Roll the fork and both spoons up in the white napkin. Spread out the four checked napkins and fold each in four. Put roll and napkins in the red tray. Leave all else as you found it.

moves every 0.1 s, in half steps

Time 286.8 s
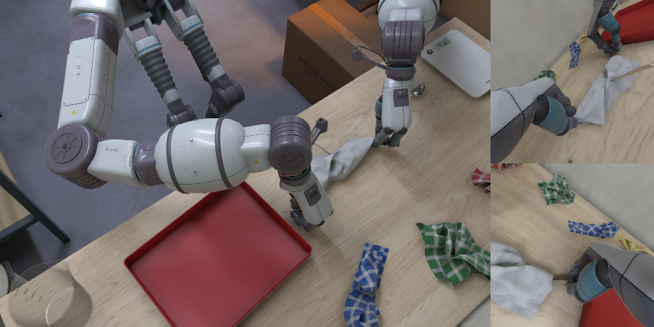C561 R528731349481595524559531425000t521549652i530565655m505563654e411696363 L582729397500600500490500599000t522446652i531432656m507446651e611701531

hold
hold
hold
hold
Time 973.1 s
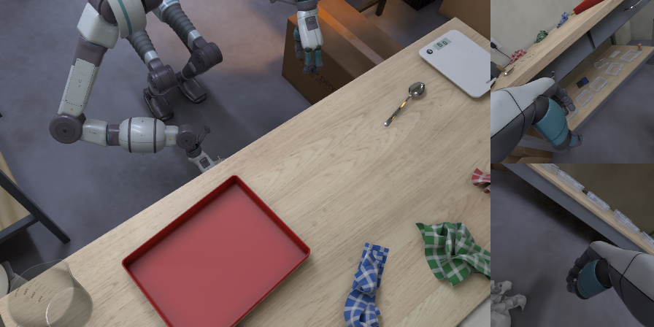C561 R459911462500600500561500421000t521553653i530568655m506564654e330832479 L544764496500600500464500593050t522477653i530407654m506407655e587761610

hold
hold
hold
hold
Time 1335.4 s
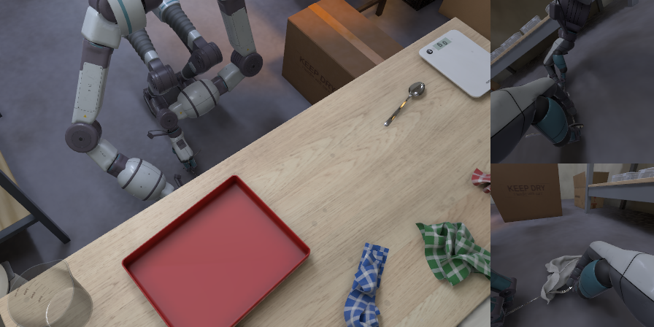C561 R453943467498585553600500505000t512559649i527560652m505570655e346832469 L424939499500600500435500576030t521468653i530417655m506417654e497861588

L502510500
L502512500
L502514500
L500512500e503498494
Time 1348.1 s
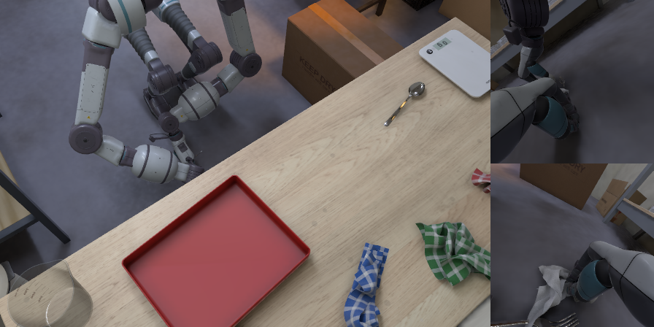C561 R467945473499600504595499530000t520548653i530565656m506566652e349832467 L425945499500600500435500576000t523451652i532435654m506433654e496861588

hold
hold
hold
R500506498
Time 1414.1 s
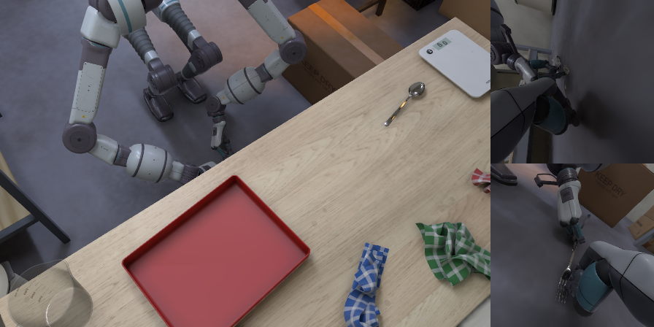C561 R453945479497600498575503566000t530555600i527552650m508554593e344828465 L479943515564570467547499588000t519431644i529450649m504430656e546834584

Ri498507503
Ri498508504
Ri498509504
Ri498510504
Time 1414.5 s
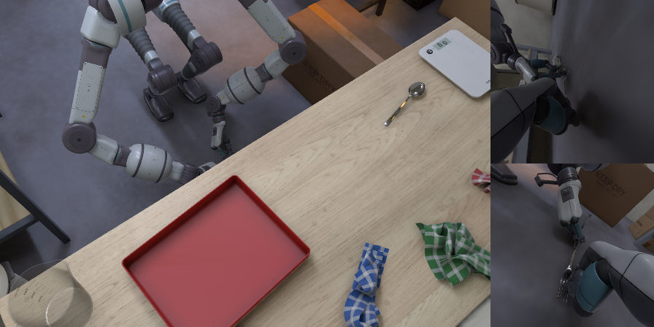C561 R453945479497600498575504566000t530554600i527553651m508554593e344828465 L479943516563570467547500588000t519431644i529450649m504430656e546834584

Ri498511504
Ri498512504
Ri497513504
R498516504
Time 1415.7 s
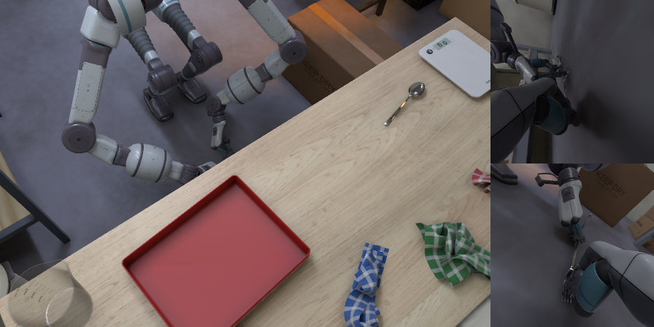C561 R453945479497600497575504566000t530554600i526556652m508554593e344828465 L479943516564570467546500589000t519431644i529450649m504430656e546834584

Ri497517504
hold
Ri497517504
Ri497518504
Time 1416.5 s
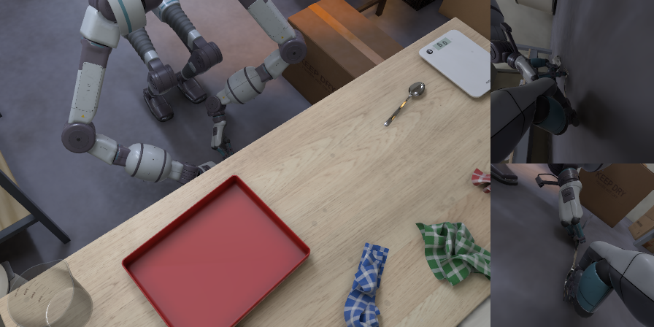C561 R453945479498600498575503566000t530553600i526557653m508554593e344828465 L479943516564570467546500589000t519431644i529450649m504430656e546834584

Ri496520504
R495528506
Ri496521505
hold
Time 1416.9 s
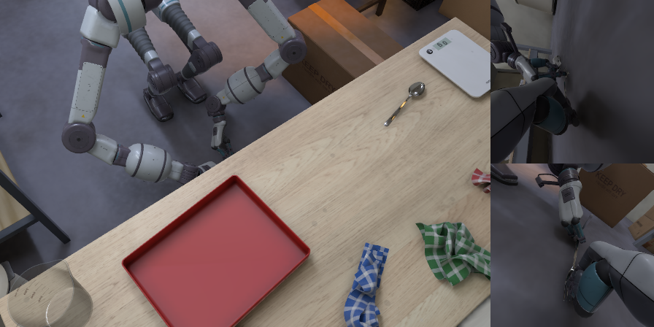C561 R453945479498600498575503566000t530554600i526557653m508554593e344828465 L479943516564570467546500589000t519431644i529450649m504430656e546834584

Ri496522505
R496528504i496520505
hold
hold
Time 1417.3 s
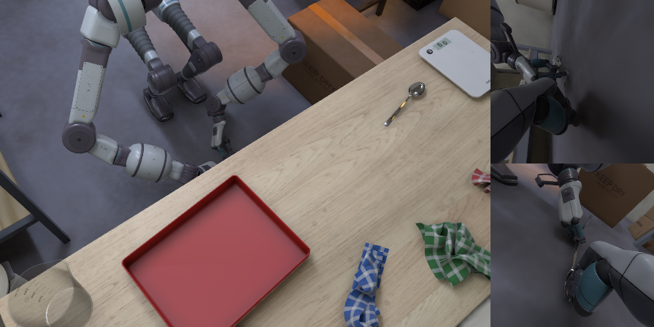C561 R453945480498600498575503566000t530555600i526557653m508554593e344828465 L479943516564570467546500589000t519431644i529450649m504430656e546834584

hold
R494530503i496521505
hold
R494532503
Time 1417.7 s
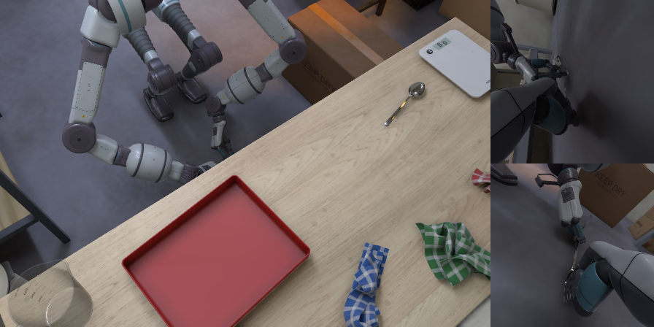C561 R453945480498600498575503566000t530554600i526557653m508554593e344828465 L479943516564570467546500589000t519431644i529450649m504430656e546834584

R496534504i496524505
hold
Ri496525505
Ri496525505
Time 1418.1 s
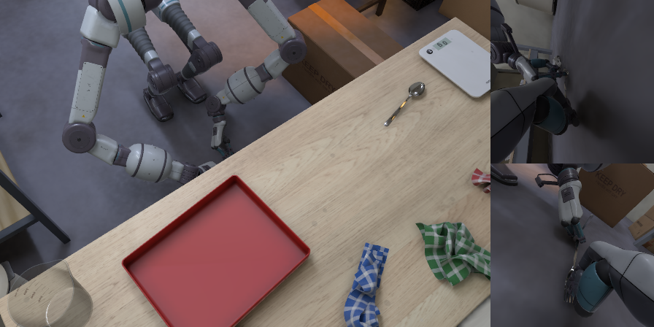C561 R453945479497600498575503566000t530554600i526557653m508554593e344828465 L479943516564570467547500589000t519431644i529450649m504430656e546834584

Ri496526505
hold
Ri495527505
hold
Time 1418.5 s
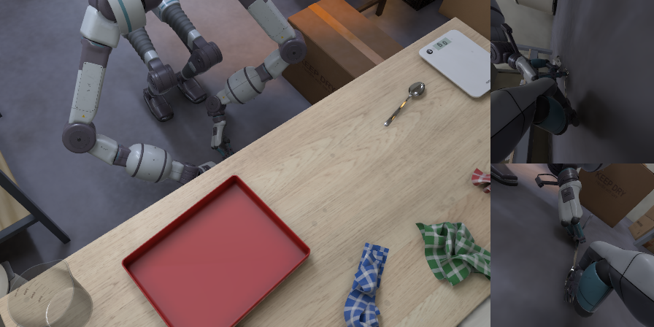C561 R453945479497600498575503566000t530554600i526557653m508554593e344828465 L479943516563570467547500589000t519431644i529450649m504430656e546834584

Ri495528505
hold
Ri495529505 L498502500
R494536503 L500502502e498504516
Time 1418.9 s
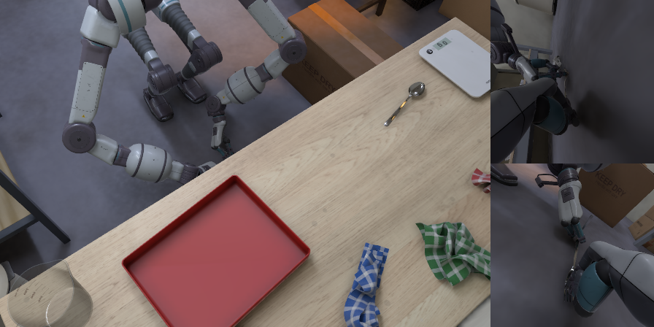C561 R453945479497600498575503566000t530554600i526557653m508554593e344828465 L479943516563570467547500588000t519431644i529450649m504430656e546834584

Le498508526
Ri495530505 L502502504e500506526
Le500504516
Ri495530505
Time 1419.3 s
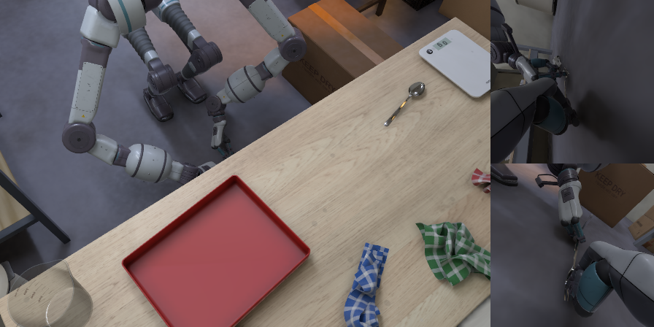C561 R453945479497600498575503566000t530554600i526558653m508554593e344828465 L479943516563570467547500588000t519431644i529450649m504430656e546835588

hold
Ri495530505
hold
Ri495530505
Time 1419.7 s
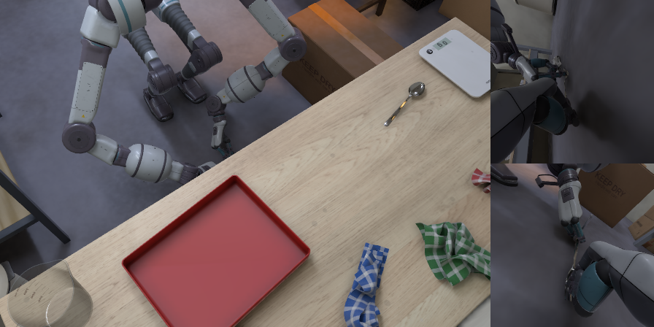C561 R453945479497600498575503566000t530554600i526559653m508554593e344828465 L479943516564570467547500588000t519431644i529450649m504430656e546836589

hold
hold
hold
hold
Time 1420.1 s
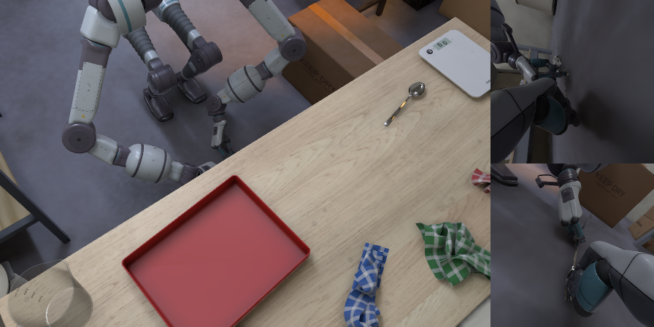C561 R453945479498600498575503566000t530554600i526559654m508554593e344828465 L480943516564570467547500588000t519431644i529450649m504430656e546836589

L498502500
hold
hold
hold
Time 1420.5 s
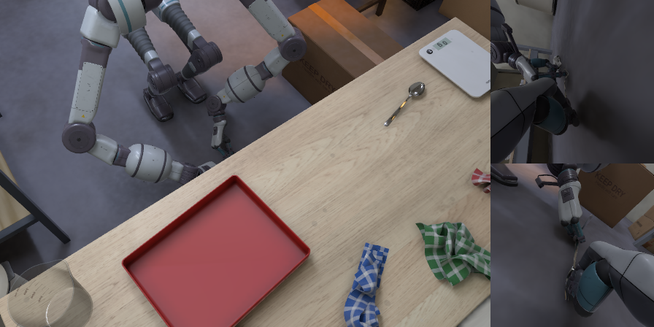C561 R453945479498600498575503566000t530554600i526560654m508554593e344828465 L480943516564570467547500588000t519431644i529450649m504430656e546836589

R494538503i495530504 L500502500
L500502502
Ri495529504 L500502502
R492538501 L502502502
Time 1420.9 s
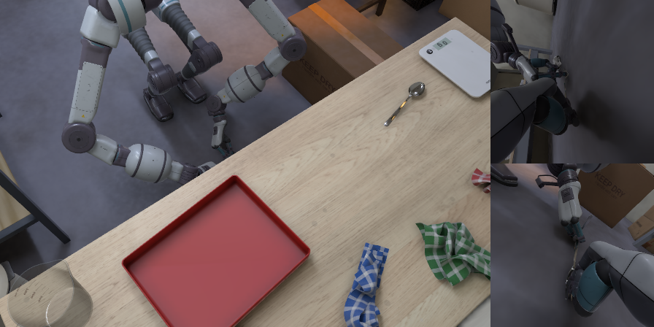C561 R453945479498600498575503566000t530555600i526561654m508554593e344828465 L480943517563570466547500588000t519431644i529450649m504430656e546836589

L502502502
Ri496528504
Ri496526504
hold
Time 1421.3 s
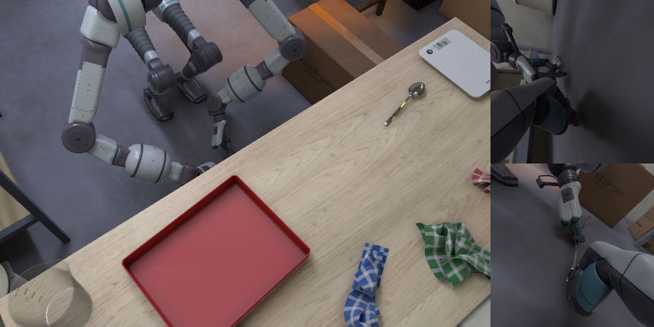C561 R453945479498600499575502566000t530555600i525562654m508554593e344828465 L480943517564570466547500588000t519431644i529450649m504430656e546835589

Ri496525504
hold
Ri496524504
Ri496523504
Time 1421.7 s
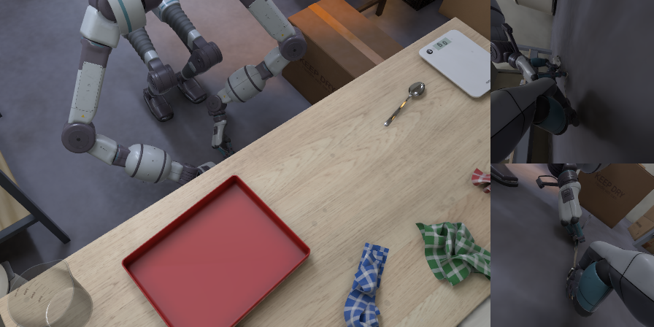C561 R453945479498600499575502566000t530555600i525562654m508554593e344828465 L480943517564570467547500588000t519431644i529450649m504430656e546835589

R494538503
Ri496522504 L502502502
R492538501 L502502504
L502502504
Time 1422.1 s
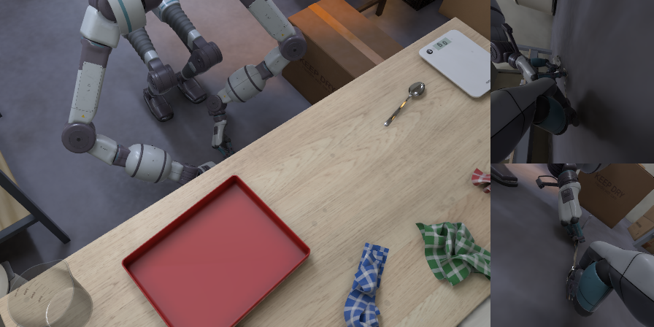C561 R453945479498600499575502566000t530555600i525562654m508554593e344828465 L480943517564570466547500588000t519431644i529450649m504430656e546835589

R490538499i496525504 L504502504
hold
Ri496523503
Ri497518503
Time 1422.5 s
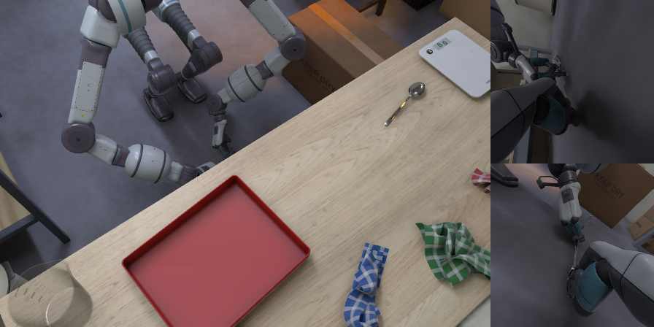C561 R452945479498600499575502566000t530555600i525564655m508554593e344828465 L480943517564569466547500588000t519431644i529450649m504430656e546835589

Ri497517503
Ri497516503 L500500502
hold
Ri497515503
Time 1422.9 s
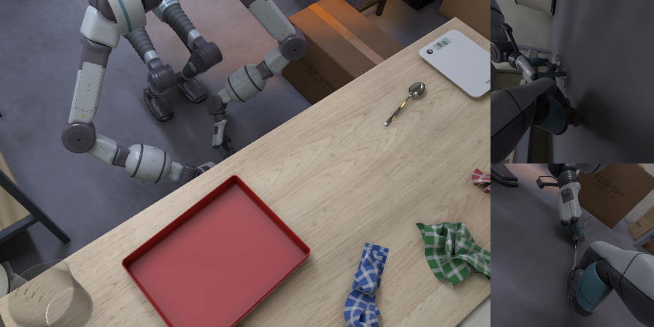C561 R453945479498600499575502566000t530555600i525564655m508554593e344828465 L480943517564569467547499588000t519431644i529450649m504430656e546835590

Ri498514503
Ri498513502
Ri498514503
Ri498513502 L502502502
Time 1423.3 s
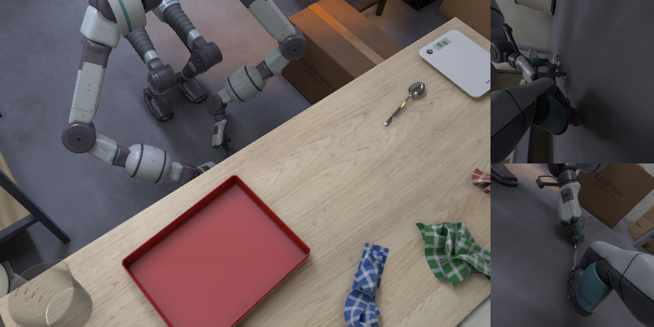C561 R453945479499600499575502566000t530555600i525563655m508554593e344828465 L480943517564569467547499588000t519431644i529450649m504430656e546835590

Ri498512502 L502502504
R488538499 L504500504
L503500506
hold
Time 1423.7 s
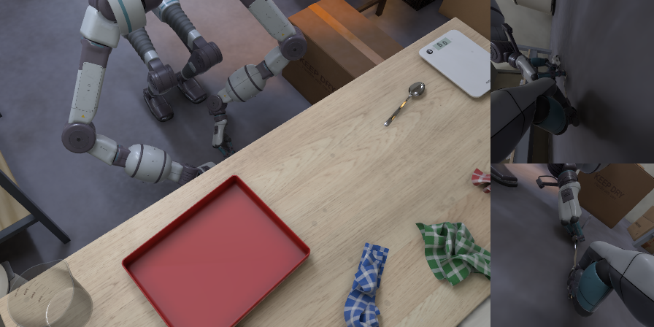C561 R453945479499600499575502566000t530555600i525563654m508554593e344828465 L481943518564569467547499588000t519431644i529450649m504430656e546835590

R488536499i498510502
hold
hold
Ri498509502
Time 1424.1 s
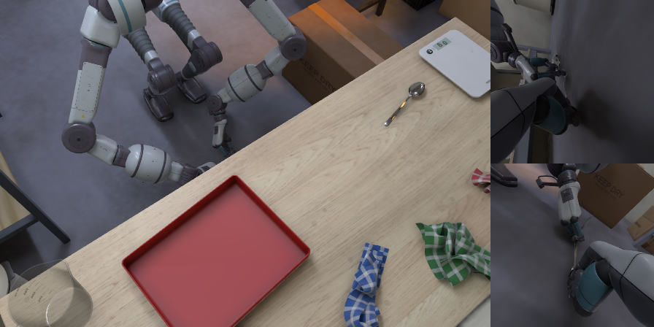C561 R453945479499600499575501566000t530555600i525562654m508554593e344828465 L481944518564569467547499588000t519431644i529450649m504431656e546835590

hold
Ri498508502
hold
Ri498509502
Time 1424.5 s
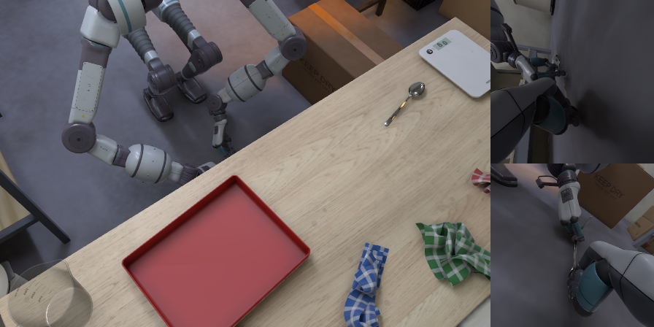C561 R453945479499600499575501566000t530555600i525562654m508554593e344828465 L481944518564569467547499588000t519431644i529450649m504430656e546835590

Ri499508502
L504500504
R486536497
Ri499507502 L503500506
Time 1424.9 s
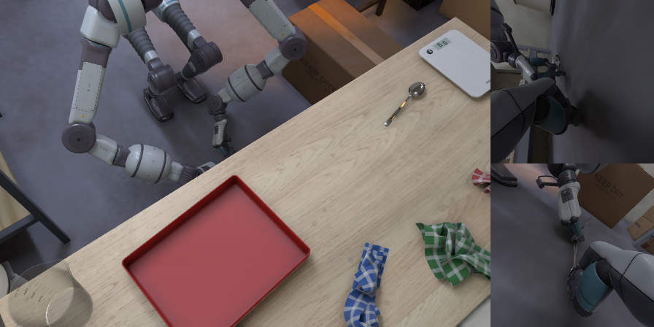C561 R453945479499600499575501566000t530555600i526562654m508554593e344828465 L481944518564569467547499588000t519431644i529450649m504430656e546835590

L503500506
Ri499505501 L503500506
Ri499504501
Ri499505501
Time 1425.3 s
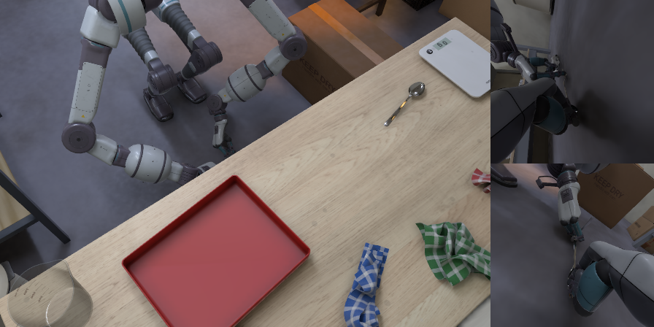C561 R453945479499600499575501566000t530555600i526561654m508554593e344828465 L481944518565569467547498588000t519430644i529450649m504430656e546835590

Ri498508502
Ri498508502
Ri498510503
L504502504
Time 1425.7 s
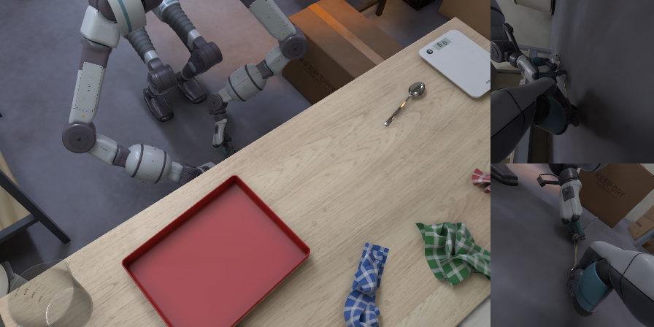C561 R453946479498600499575502566000t530555600i526558653m508554593e344828465 L481943518564569467547499588000t519430644i529450649m504430656e547835590

hold
hold
R488532495 L503502506
L505502507
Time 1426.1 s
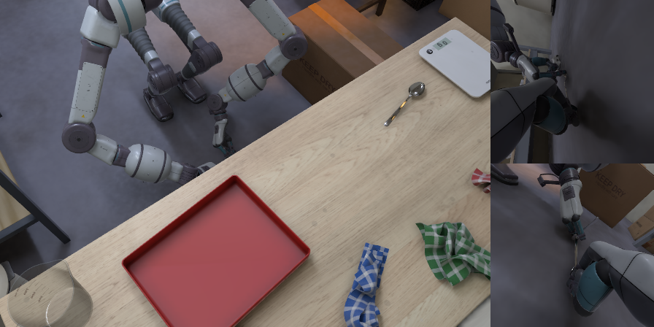C561 R453946479498600498575502566000t530555600i526559653m508554593e344828465 L481943518564569466547499588000t519430644i529450649m504430656e547835591

L507502509
R488532495i498510502
Ri498509502
Ri498509502
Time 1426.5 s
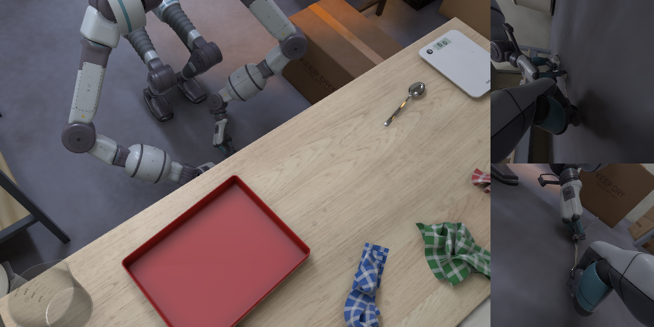C561 R453946479499600498575502566000t530555600i526561653m508554593e344828465 L481943519564569467547499588000t519430644i529450650m504430656e547835591

Ri500500501
Ri500499500
R486532495i500497500
Ri500497499
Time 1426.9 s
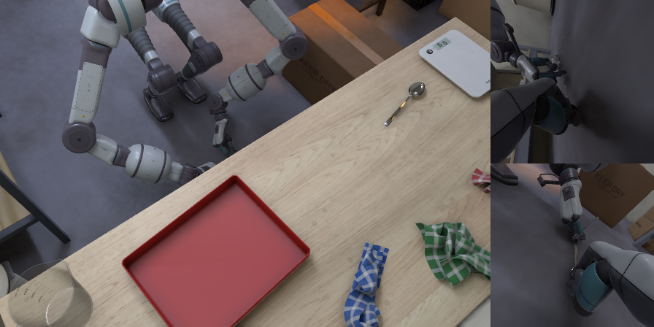C561 R453946479499600498575502566000t530555600i526558652m508554593e344828465 L481943519564569467547499588000t519430644i529450650m504430656e547835591

R485532493i500501500
Ri501495498
Ri500498499
L507504509
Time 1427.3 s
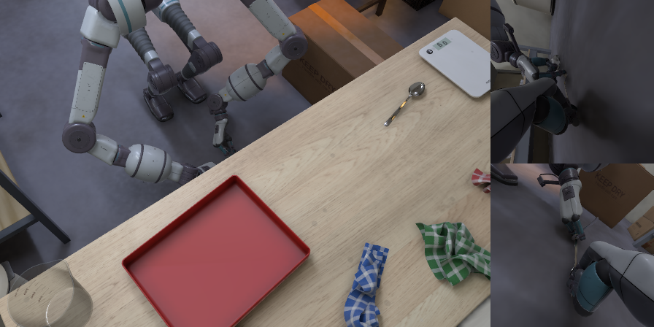C561 R453946479499600499575502566000t530555600i526558652m508554593e344828465 L481943519564569467547499588000t519430644i529450650m504430656e547835591

Ri501496499
R483534490i501495498 L509502511
Ri501493497
Ri501491496
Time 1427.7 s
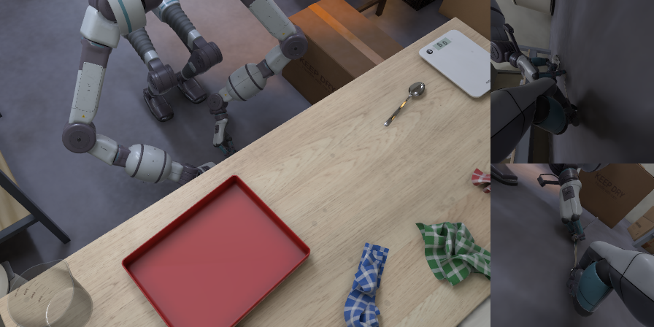C561 R453946479499600499575502566000t530555600i526558652m508554593e344828465 L482943519565569467547498588000t519430644i529450650m504429656e547835591

L507502511498500504500
Ri502490496
Ri502489495
Ri502488494
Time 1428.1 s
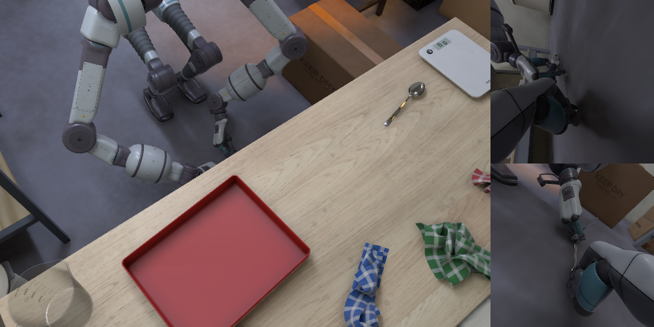C561 R453946479499600499575502566000t530555600i526556652m508554593e344829465 L482943519565569467547498588000t519430644i529450650m504429656e547835591

R500502500500500500500i503487494 L500502500500500500500
Ri501487494
Ri500491496 Lt505492497i500509494
Ri499507503 Lt505492498i501508494m502515493
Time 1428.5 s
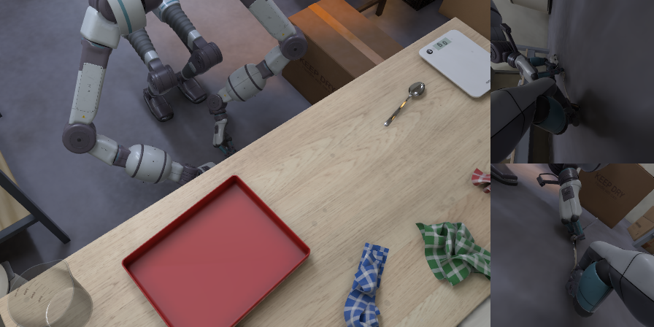C561 R453946479499600499575501566000t530554600i528549649m508554593e344829466 L482943519566568468547497588000t519430644i529450649m504431656e547835591

Ri498509504 Lt504493498i501506494
Ri499509504 Lt505494498i501504495m503514493
Ri499505502 Lt506496499i501503498m504513493
Li501503500
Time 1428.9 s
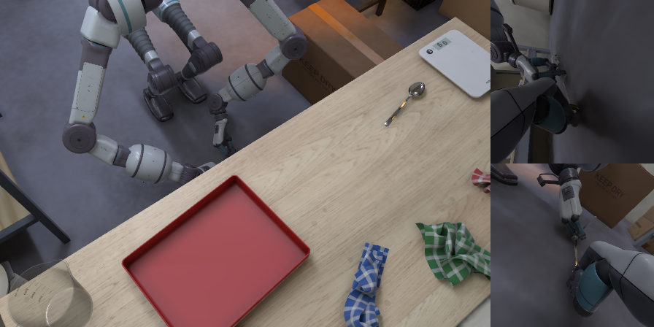C561 R453946479499600499575502566000t530554600i526560654m508554593e344829466 L482943519565569467547498588000t517430644i528451646m502431656e547835591

Lt507495498i501504500m504514493
hold
Lt505495497
Li500509497
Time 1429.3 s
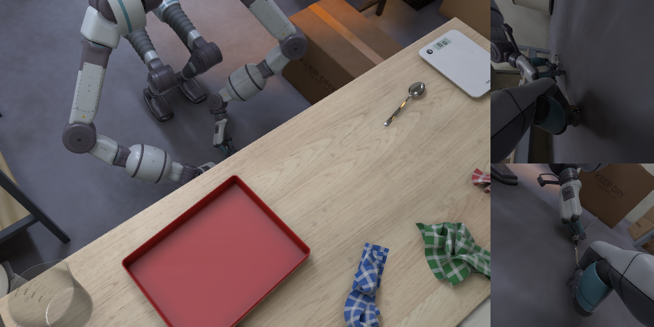C561 R453946479499600499575502566000t530555600i526560654m508554593e344829466 L482943519565569467547498588000t516431644i528450648m502432656e547835591

Ri499499500 Li501504498
Lt508491496i501507495m505514492
Lt507491496
Ri500499500 Lt506496499i499506498m503512494
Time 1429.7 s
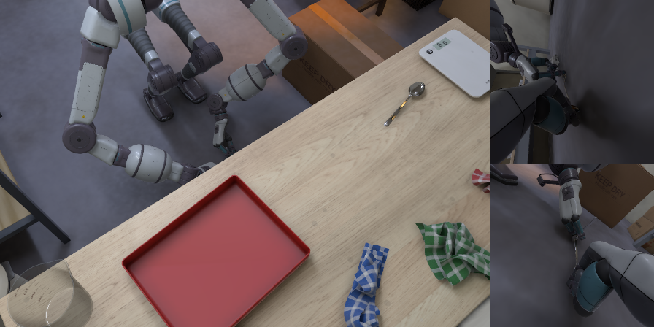C561 R453946479499600499575502566000t530555600i526560653m508554593e344829466 L482943519565569467547498588000t518430644i529450648m504432656e547835591

Ri500498499 Lt505502502i500501501m503510495
Ri500499500 Lt505508504i500498502m503508496
Ri500499500
Ri500501500 Lt504507504
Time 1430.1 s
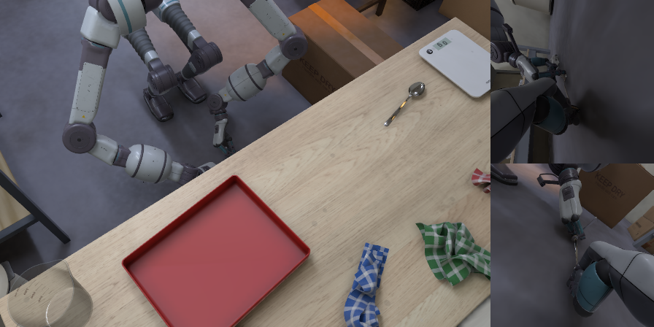C561 R453946479499600499575502566000t530554600i526559654m508554593e344829466 L482943519565569467547498588000t518431645i530447651m504432656e547835591

Li499499500m502508496
Ri500499500 Li499501499
Ri500502501
hold
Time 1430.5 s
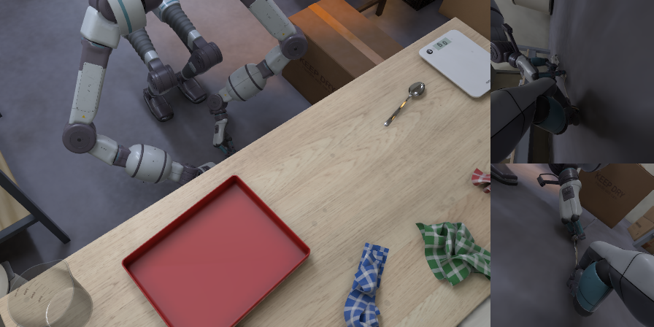C561 R453946479499600499575502566000t530555600i526560654m508554593e344829466 L482943519565569467547498588000t518431645i529448650m503432656e547835591

Ri500499500
Ri500499500
hold
hold
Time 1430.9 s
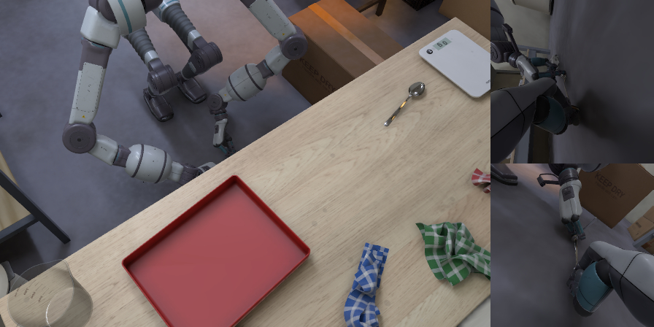C561 R453946479499600499575502566000t530555600i526560654m508554593e344829466 L482943519565569467547498588000t518431645i529448650m503432656e547835591

hold
hold
Lt505506503i500501500
Lt505505503m503509496
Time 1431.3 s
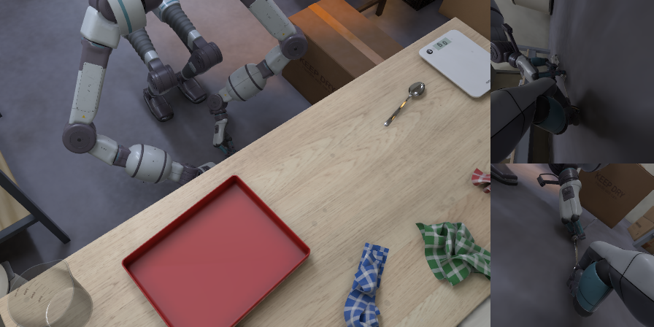C561 R453946479499600499575502566000t530555600i526560654m508554593e344829466 L482943519565569467547498588000t518431645i530448651m503432656e547835591

hold
Lt505504503i499502499
Li499503498m503509495
Lt505503502
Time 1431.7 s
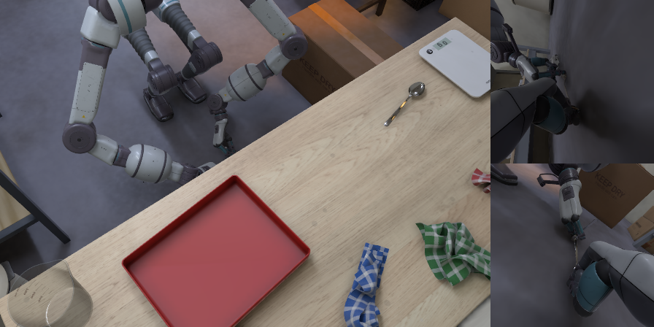C561 R453946479499600499575502566000t530555600i526560654m508554593e344829466 L482943519565569467547498588000t518431645i530447651m504432656e547835591

Li499503499
R500496498 Lt504507504i499500501m502509496
R501486490
R504474482500500502500 Li499503499
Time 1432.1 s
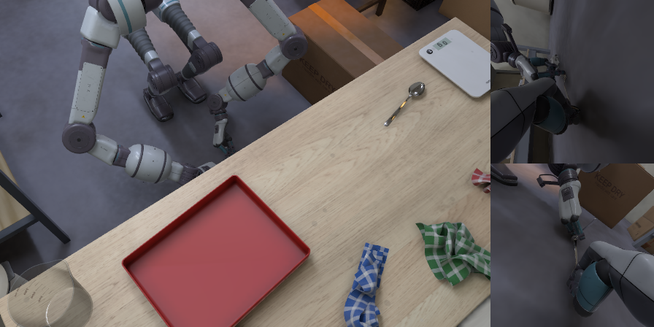C561 R453945479499600499575502566000t530555600i526560654m508554593e344828465 L482943519565569467547498588000t518432645i530445652m503432656e547835591

R504464478 Lt505505503
R504462478500500502500 Lt505504503i499505498m503509495
R504466478498500502500
R503476486
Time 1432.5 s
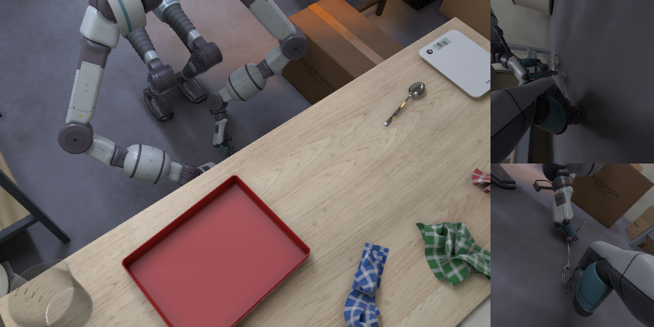C561 R454938475498600498575503566000t530555600i526560654m508554593e343825462 L482943519565569467547498588000t518432645i530445652m503432656e547835591

R501488492 Lt505505503i500504498
R500496496
hold
hold
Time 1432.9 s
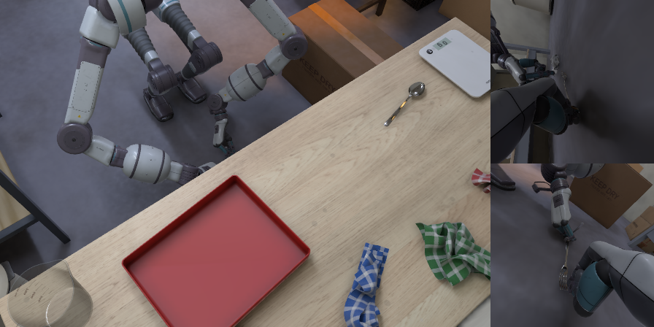C561 R454936473497600498575503566000t530555600i526560654m508554593e343824462 L482943519565569467547498588000t518432645i531444652m503433656e547835591

hold
hold
hold
hold
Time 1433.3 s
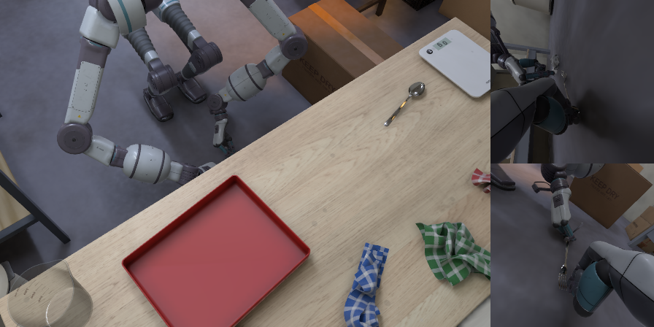C561 R454936473497600498575503566000t530555600i526560654m508554593e343824462 L482943519565569467547498588000t518432645i531444652m504433656e547835591

hold
hold
hold
hold
